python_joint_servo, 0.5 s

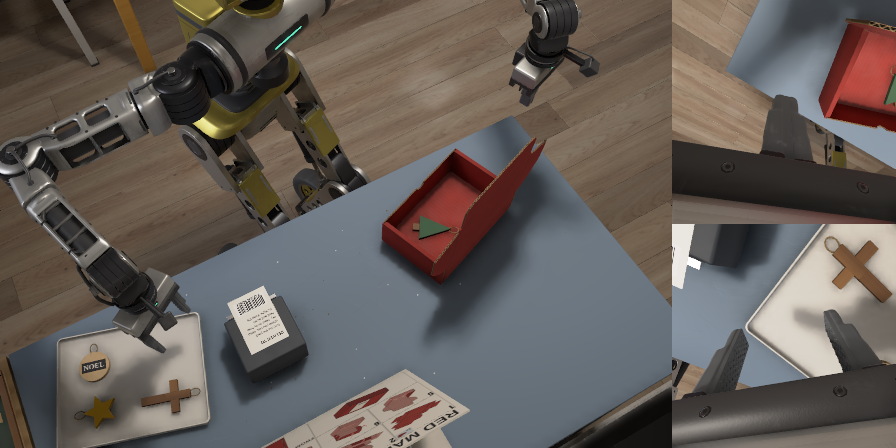R joints 95 114 -91 110 93 -82 -17, 277 -526 106, 20 6 -98, 24 -97 -1, 72. L joints 117 36 -112 76 112 -91 34, 521 230 213, -1 0 -100, -2 -100 0, 0. Torso joints 347. Base. Camera 792 -608 1235, -33 34 -88, 76 65 -4
right.servo_j([1.657, 1.983, -1.595, 1.927, 1.628, -1.436, -0.298])
right.gripper.move(0.072)
left.servo_j([2.048, 0.627, -1.953, 1.320, 1.963, -1.591, 0.597])
left.gripper.move(0.000)
torso.move(0.347)
base.move(0.000, 0.000, 0.000)

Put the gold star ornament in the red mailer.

right.servo_j([1.675, 1.990, -1.606, 1.485, 1.666, -1.481, -0.758])
left.servo_j([2.047, 0.627, -1.953, 1.320, 1.962, -1.590, 0.598])
